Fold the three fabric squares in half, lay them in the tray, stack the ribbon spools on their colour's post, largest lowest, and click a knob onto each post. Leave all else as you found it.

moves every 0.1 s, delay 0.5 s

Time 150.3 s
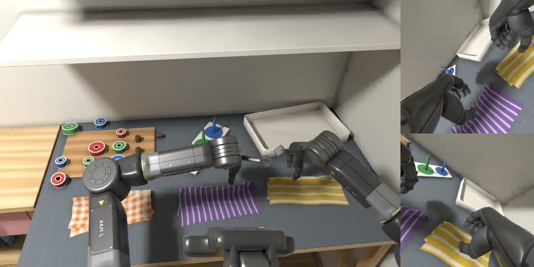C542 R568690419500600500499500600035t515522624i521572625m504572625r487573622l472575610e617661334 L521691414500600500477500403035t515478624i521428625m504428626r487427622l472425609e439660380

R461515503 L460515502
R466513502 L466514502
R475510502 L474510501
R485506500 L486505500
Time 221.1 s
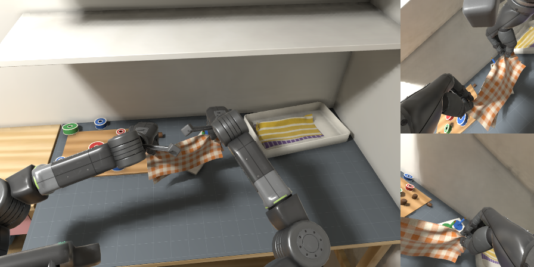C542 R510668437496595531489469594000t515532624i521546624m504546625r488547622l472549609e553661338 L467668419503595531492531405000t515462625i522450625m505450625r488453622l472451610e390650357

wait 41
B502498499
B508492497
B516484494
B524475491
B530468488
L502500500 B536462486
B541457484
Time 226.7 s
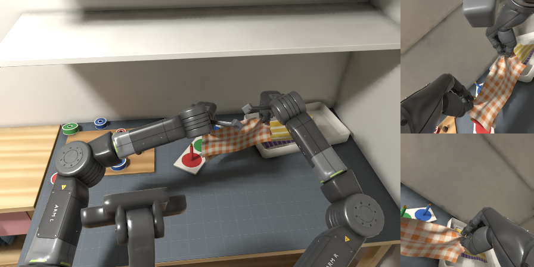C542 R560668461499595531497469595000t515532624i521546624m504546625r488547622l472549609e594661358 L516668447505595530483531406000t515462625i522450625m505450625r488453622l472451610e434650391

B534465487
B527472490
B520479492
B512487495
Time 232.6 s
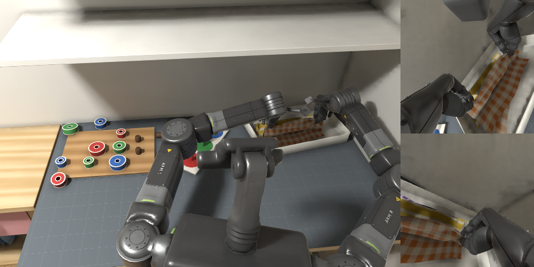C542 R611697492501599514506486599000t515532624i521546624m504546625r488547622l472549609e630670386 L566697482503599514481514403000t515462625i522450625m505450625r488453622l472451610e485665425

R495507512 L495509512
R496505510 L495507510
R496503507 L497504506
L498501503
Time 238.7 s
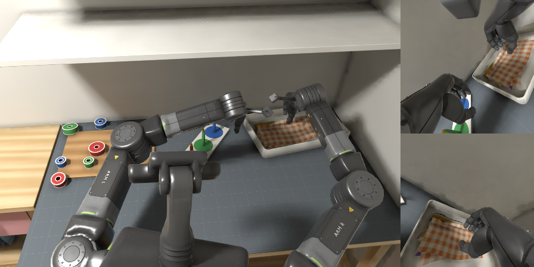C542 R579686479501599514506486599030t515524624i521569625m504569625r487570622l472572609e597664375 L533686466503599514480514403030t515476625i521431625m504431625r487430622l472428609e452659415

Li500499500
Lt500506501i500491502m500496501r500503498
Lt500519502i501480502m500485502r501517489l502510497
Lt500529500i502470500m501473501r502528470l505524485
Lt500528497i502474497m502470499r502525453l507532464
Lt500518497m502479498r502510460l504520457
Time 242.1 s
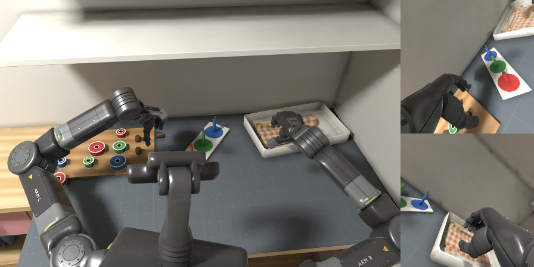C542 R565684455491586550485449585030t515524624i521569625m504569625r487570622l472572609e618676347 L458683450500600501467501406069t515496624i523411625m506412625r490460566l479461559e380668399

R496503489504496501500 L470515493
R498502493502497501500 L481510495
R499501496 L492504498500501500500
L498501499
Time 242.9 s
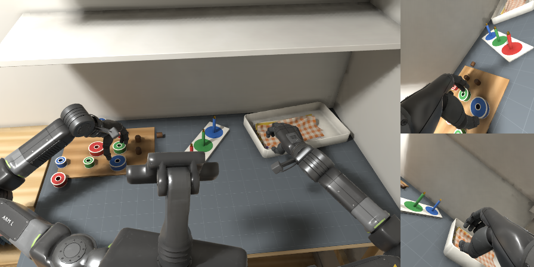C542 R560687447481579559476439575030t515524624i521569625m504569625r487570622l472572609e621680338 L430693444501600500459500409069t515496624i523411625m506412625r490460566l479461559e361674377

hold
R501499500 L501499499
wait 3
L500502499
L500506498
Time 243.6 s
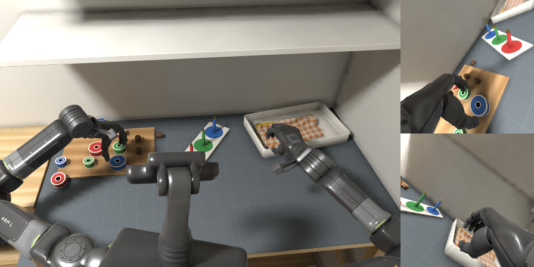C542 R561687446481579558476439575030t515524624i521569625m504569625r487570622l472572609e621680337 L430694444500600500459500409069t515496624i523411625m506412625r490460566l479461559e361674377

L500512498
L499516498
L499518499500500501500
L500518499
L500518499
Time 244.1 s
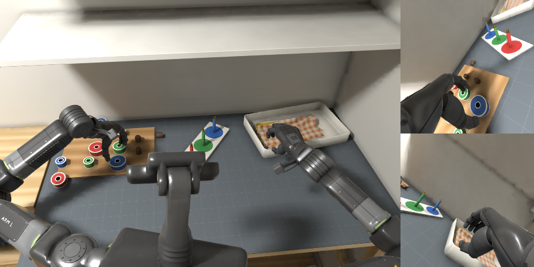C542 R561687447481579558476439575030t515524624i521569625m504569625r487570622l472572609e621680337 L430694444500600500459500409069t515496624i523411625m506412625r490460566l479461559e361674377

L500518499
L500515498
L500510498
L500504499
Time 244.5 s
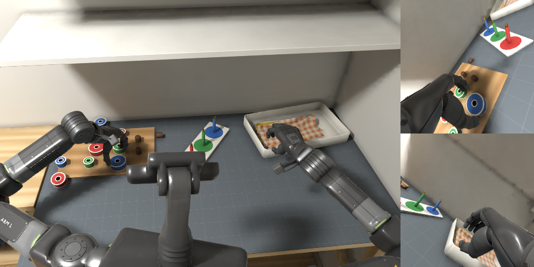C542 R561687447481579558476439575030t515524624i521569625m504569625r487570622l472572609e621680338 L430701444500600500459500409069t515496624i523411625m506412625r490460566l479461559e360676375

hold
hold
hold
Lt500495500i501505500m500505500
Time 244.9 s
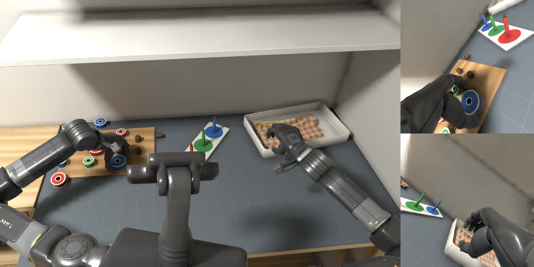C542 R561687447481579558476439575030t515524624i521569625m504569625r487570622l472572609e621680338 L430707444500600500459499409069t515496624i523411625m506412625r490460566l479461559e359677374

hold
Lt500495500i500505500m500505500
Lt500495500i500505500m500505500
Li500505500m500505500
Lt500496500i500505500m500505500
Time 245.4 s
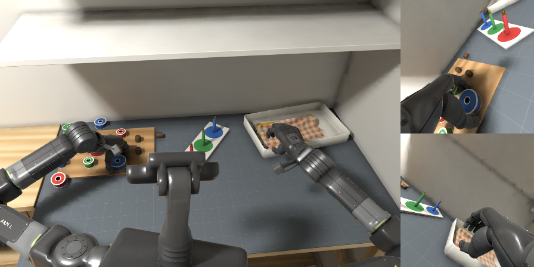C542 R561687447481579558476439575030t515524624i521569625m504569625r487570622l472572609e621680338 L430708444500600500459500409067t515495624i523413625m506413625r490460566l479461559e359677374

Lt500501500i500505500m500501500
Lt500494500i500502500m500502499r500500499
Lt501486499i499504500m500505499r500500497l500500498
Lt501480498i499506499m500508498
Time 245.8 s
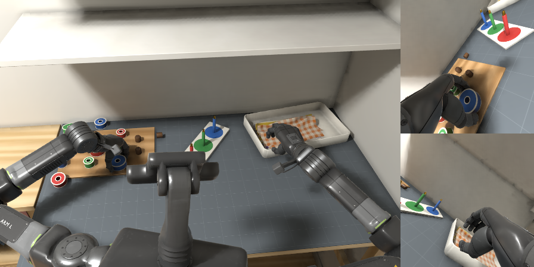C542 R561687447481579558476439575030t515524624i521569625m504569625r487570622l472572609e621680338 L430708444500600500459500409054t515489624i524419625m506420626r490460566l479461559e359677374

Lt501482498i499508499r500500497l500500497
Lt501482498i499510499m500510498r500500497
Lt501482497l501500498
Lr500500497l501499498
hold
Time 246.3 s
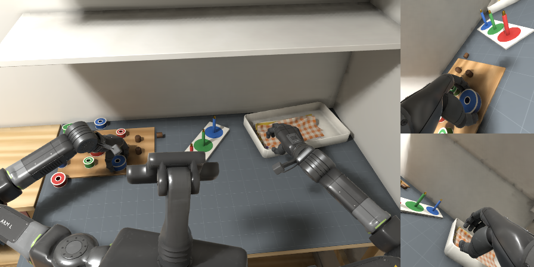C542 R561687447481579558476439575030t515524624i521569625m504569625r487570622l472572609e621680338 L430708444500600500459500409051t515487625i524421626m506421625r490460564l479461558e359677374

Lr499500497l500500498
hold
Lr500499498l500500498
hold
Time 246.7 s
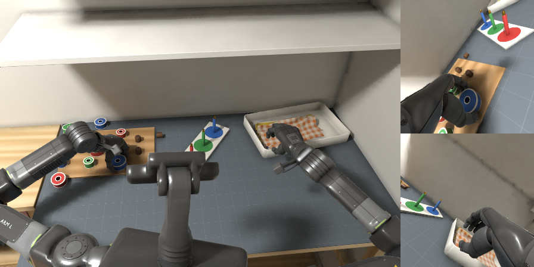C542 R561687447481579558476439575030t515524624i521569625m504569625r487570622l472572609e621680338 L430708444500600500459500409051t515487624i524421626m506421625r491460560l479460555e359677374

L500497499
L500490499r499499499l500499499
L501480500
L503467502501499500500
L507459504r500499499l500499499e510490518
L517458509500497500500e517487528
L526464514500496500500
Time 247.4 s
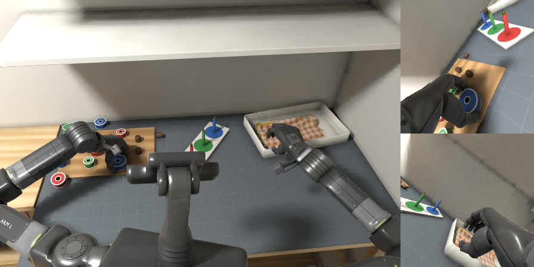C542 R561687447481579558476439575030t515524624i521569625m504569625r487570622l472572609e621680338 L430708444500600500459500409051t515487624i524421626m506421625r490459557l479460552e359677374

L534471519500495500500
R500500499 L537477521500495500500
L540483522500495500500
L541487522501494500500
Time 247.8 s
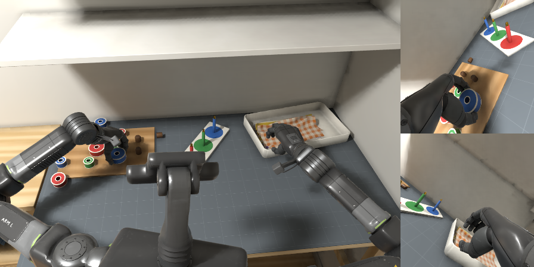C542 R561687447481579558476439575030t515524624i521569625m504569625r487570622l472572609e621679337 L432696445500600501460500409051t515487624i524421626m506421625r490458556l478458551e363674380

L542491522501494500500
L542494522501494500500
L543497522500495500500e541490526
L543497523501495500500
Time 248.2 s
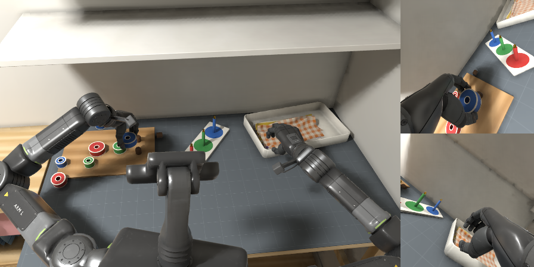C542 R561688447481579558476439575030t515524624i521569625m504569625r487570622l472572609e621679337 L444686452500600500465500406051t515487624i524421626m506421625r490458556l478458551e375669395

L543496523501495500500
L543497522501494500500
L542498521501494500500
L542498521501495500500
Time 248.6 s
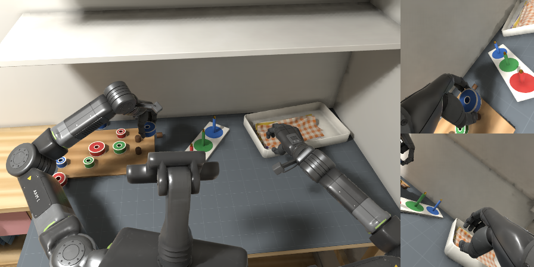C542 R561687447481579558476439575030t515524624i521569625m504569625r487570622l472572609e621679337 L460683461500600500473500404051t515487624i524421626m506421625r490458556l478458551e390666406

L543498521501495500500
L543498520501495499500
L544499520501495499500e553491505
L543501519500496500500
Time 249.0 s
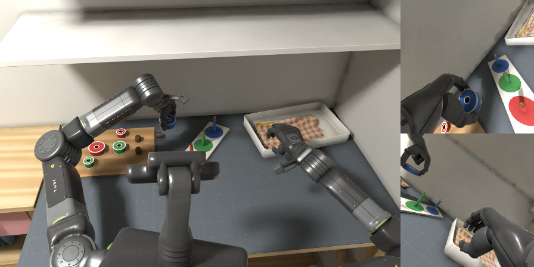C542 R561687447481579558476439575030t515524624i521569625m504569625r487570622l472572609e621679337 L477682470500600500480500402051t515487624i524421626m506421625r490458556l478458551e408663414

L543504518501496500500
L542506517501496500500
L533506513
L523505508501498499500
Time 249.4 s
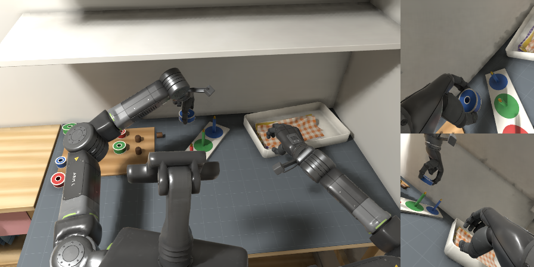C542 R561687447481579558476439575030t515524624i521569625m504569625r487570622l472572609e621679337 L493682478500600500486500401051t515487624i524421626m506421625r490458556l478458551e427660417

L510502504501499499500
hold
hold
hold
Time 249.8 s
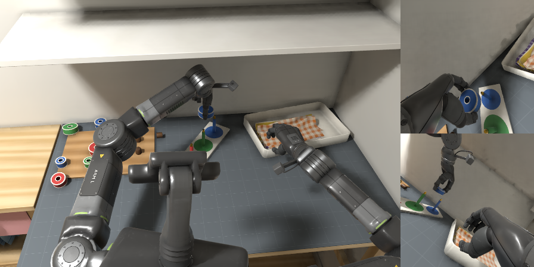C542 R561687447481579558476439575030t515524624i521569625m504569625r487570622l472572609e621680337 L510684485499600500492500400051t515487624i524421626m506421625r490458556l478458551e448658415

hold
L499500499
L499502499
L498505499
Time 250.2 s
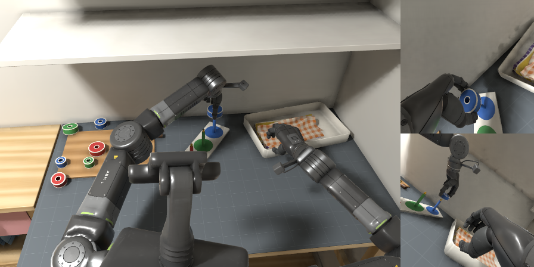C542 R561687447481579558476439575030t515524624i521569625m504569625r487570622l472572609e621680337 L514685487500600500493500400051t515487624i524421626m506421625r490458556l478458551e452658415

L498506499
L498506499
L498505499
L498505499
L499505499
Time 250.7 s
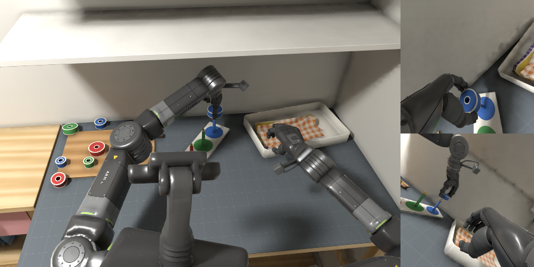C542 R561687447481579558476439575030t515524624i521569625m504569625r487570622l472572609e621680337 L515686487500600500493500400051t515487624i524421626m506421625r490458556l478458551e452659415

L499505499
L499505498
L498505498
L499506499t500482497r500499500
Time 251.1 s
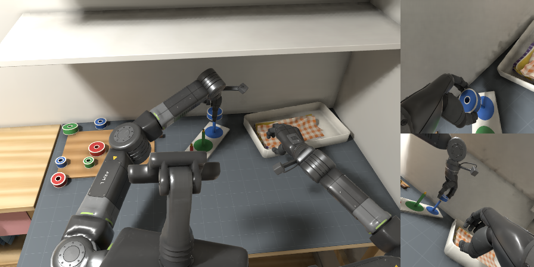C542 R561687447481579558476439575030t515524624i521569625m504569625r487570622l472572609e621680337 L514688487500600500493500400051t515487624i524421626m506421625r490458556l478458551e451661415

L499506499
L499505499
L498505499
L498505499
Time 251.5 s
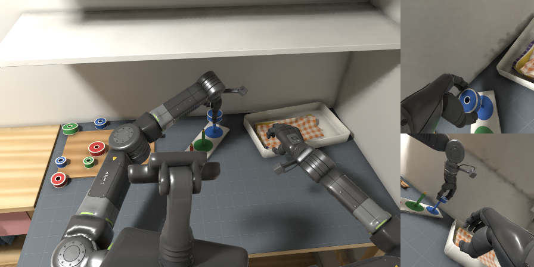C542 R561687447481579558476439575030t515524624i521569625m504569625r487570622l472572609e621680337 L514691487500600500493500400051t515487624i524421626m506421625r490458556l478458551e450662416

L499506499
L499506499
L499506499
L498505499
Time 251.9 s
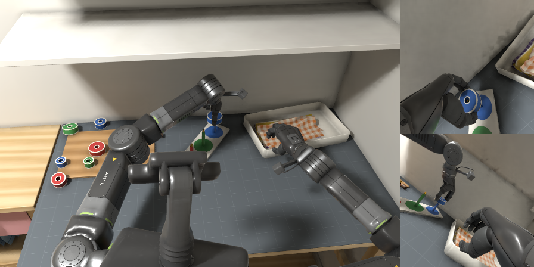C542 R561687447481579558476439575030t515524624i521569625m504569625r487570622l472572609e621680337 L514693487500600500493500400051t515487624i524422626m506422625r490457556l478458551e449664416

L499505499
L499505499
L499505499
L498505499e501500500
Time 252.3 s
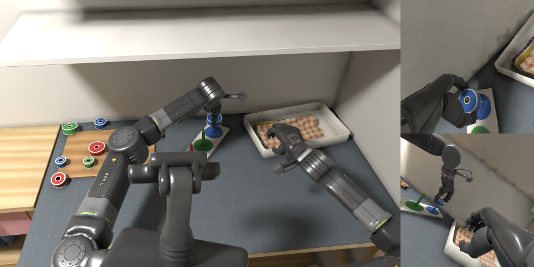C542 R561687447481579558476439575030t515524624i521569625m504569625r487570622l472572609e621680337 L514696487500600500493500400051t515487624i524422626m506422625r490457556l478458551e449665417

L498505499
L498505499
L499506499
L499506499
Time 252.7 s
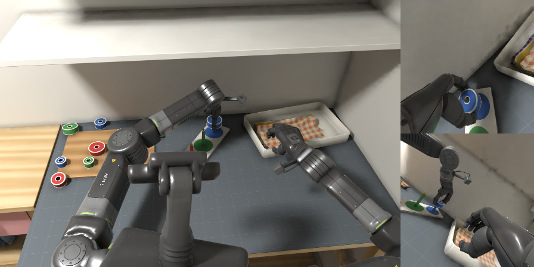C542 R561687447481579558476439575030t515524624i521569625m504569625r487570622l472572609e621680337 L514698487500600500493500400051t515487624i524422626m506422625r490457556l478458551e448667417

L499505499
L499505499
L499505499
L499505499
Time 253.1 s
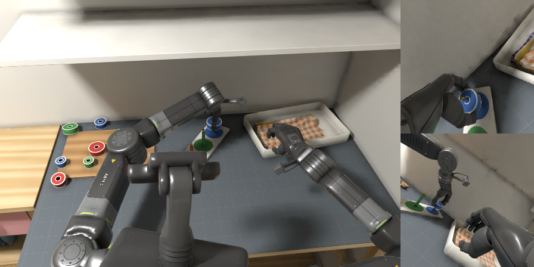C542 R561687446481579558476439575030t515524624i521569625m504569625r487570622l472572609e621679337 L514701487500600500493500400051t515487624i524422626m506422625r490457556l478458551e448667417

L499506499
L499506499
L499506499t502481498m500508499
L498505499
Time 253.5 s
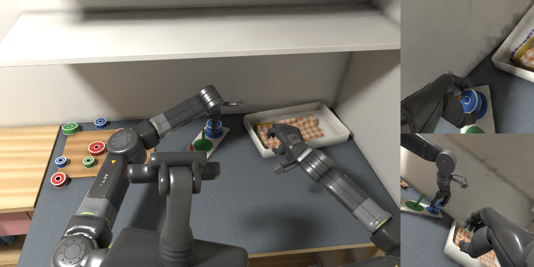C542 R561687447481579558476439575030t515524624i521569625m504569625r487570622l472572609e621679337 L514703487500600500493500400051t515487624i524422626m506422625r490457556l478458551e447668417

L498504499
hold
L499500499
hold
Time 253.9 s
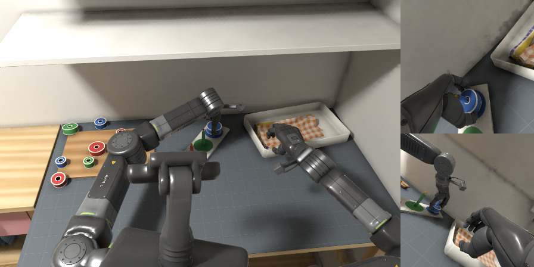C542 R561687447481579558476439575030t515524624i521569625m504569625r487570622l472572609e621679337 L514706487500600500493500400051t515487624i524422626m506422625r490457556l478458551e447670417

hold
Lt501491499i500505499m500505499
Lt501500500i500501500m500501500
Lt500501500i500499500m500499500
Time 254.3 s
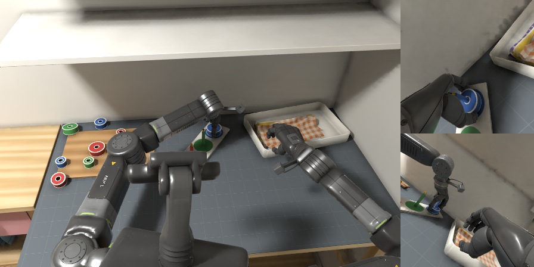C542 R561687447481579558476439575030t515524624i521569625m504569625r487570622l472572609e621679337 L514708487500600500493501400051t515487624i524422626m506421626r490457556l478458551e447671417

Lt500501500i500498500m500498500
Lt500501500i500498500m500497500
Lt500502500i500497500m500497500
Lt500507500i500492500m500490500r500502503l500501503
Lt500506500m500490500r500503504
Lt500503500m500491499r500502507l501502506
Lm500497499l500501503
Lm500502500r500500504
Ll500500502
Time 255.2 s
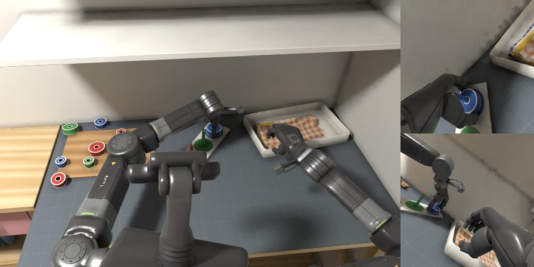C542 R561687447481579558476439575030t515524624i521569625m504569625r487570622l472572609e621679337 L514708487500600500493500400058t515491624i524418626m506418626r490457556l478458551e447671417

L499496499r500500502
L499490499m500501500
L499482499l501500501
L499475499l501500501
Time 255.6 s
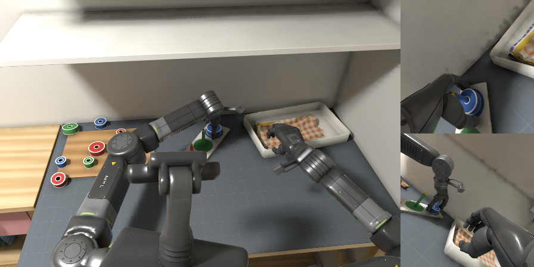C542 R561687447481579558476439575030t515524624i521569625m504569625r487570622l472572609e621679337 L514708487500600500493500400070t515495624i524411626m506408625r490460563l478460556e447671417

L499471499
L499469499l500501501
L499467499
L498468499
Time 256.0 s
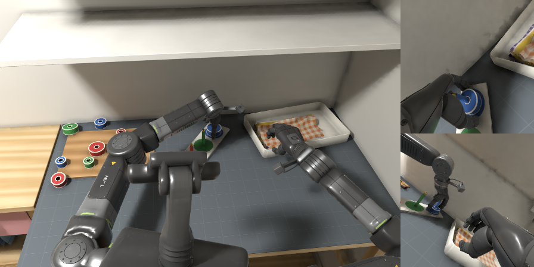C542 R561687447481579558476439575030t515524624i521569625m504569625r487570622l472572609e621679337 L514706487500600500493500400069t515495624i524411626m506411625r490460566l478460558e447669417

L499472499
L499479499
L499487499
hold
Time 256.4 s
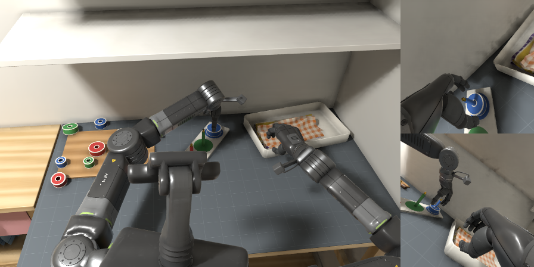C542 R561687447481579558476439575030t515524624i521569625m504569625r487570622l472572609e621679337 L514696487500600500493500400069t515495624i524411626m506411625r490460566l479461559e449664416

hold
hold
hold
hold
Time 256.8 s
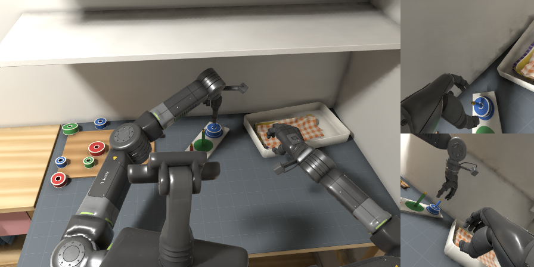C542 R561687447481579558476439575030t515524624i521569625m504569625r487570622l472572609e621679337 L514686487500600500493500400069t515495624i524411626m506411625r490460566l479461560e452659415

L498498499
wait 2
L488497496e488497503
L477495493499498500500
L462493490499497500500
L454492487499496500500
L448494486500495500500
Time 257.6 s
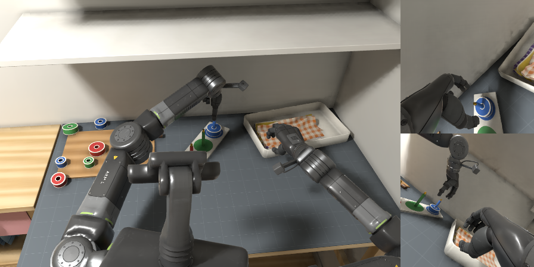C542 R561687447481579558476439575030t515524624i521569625m504569625r487570622l472572609e621679337 L514685487500600500493500400069t515495624i524411626m506411625r490460566l479461560e452659415

L446496485499494500500
L446498484499494500500e450504497
L447499484499495500500e452503494
L447500484500494500500e452504491
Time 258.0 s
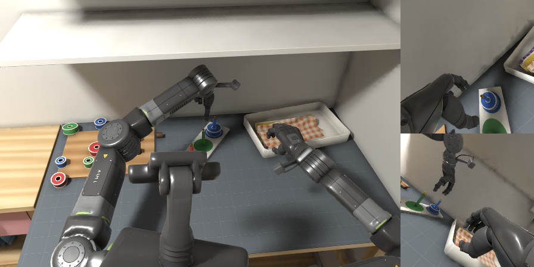C542 R561687447481579558476439575030t515524624i521569625m504569625r487570622l472572609e621679337 L503683484500600500496500400069t515495624i524411626m506411625r490460566l479461560e438659417

L447501484499494500500
L446502483499494500500
L447502483499494500500
L448503484500494500500
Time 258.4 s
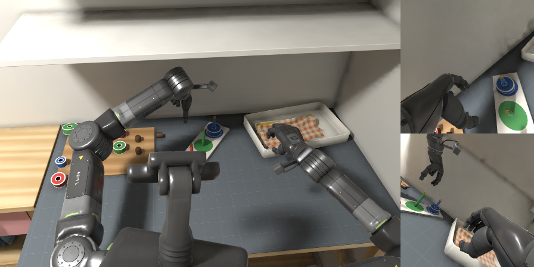C542 R561687447481579558476439575030t515524624i521569625m504569625r487570622l472572609e621679337 L483683479500600500503500400069t515495624i524411626m506411625r490460566l479461560e418660416

L448503484499494500500e461506481
L447504485499494500500e461505478
L447504485499495500500
L447505486500495501500
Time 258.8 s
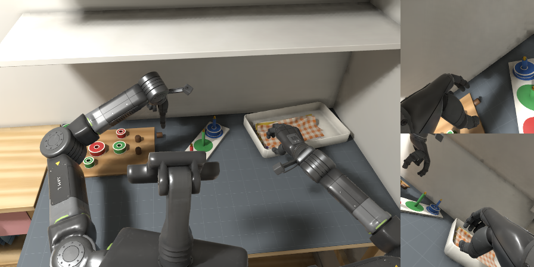C542 R561687447481579558476439575030t515524624i521569625m504569625r487570622l472572609e621679337 L463683473500600500511500401069t515495624i524411626m506411625r490460566l479461560e401663411

L448506487500495501500
L448509489500495500500
L449513490500495500500
L450519490500495500500
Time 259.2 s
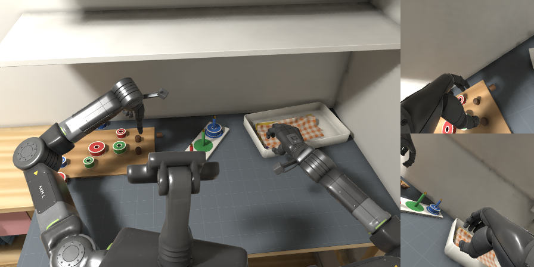C542 R561687447481579558476439575030t515524624i521569625m504569625r487570622l472572609e621679337 L443685467501600500519499402069t515495624i524411626m506411625r490460566l479461560e385665403

L453521491500495500500
L463518493e481505475
L474513495500498500500
L488506497
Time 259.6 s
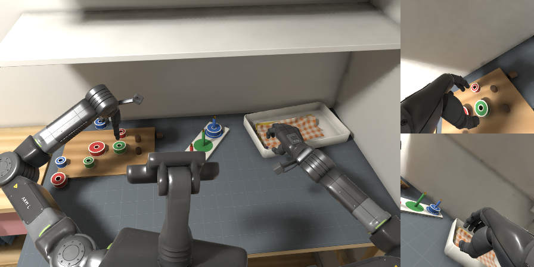C542 R561687447481579558476439575030t515524624i521569625m504569625r487570622l472572609e621679337 L424689463500600500525500403069t515495624i524411626m506411625r490460566l479461560e372669392

L496502498
hold
hold
hold
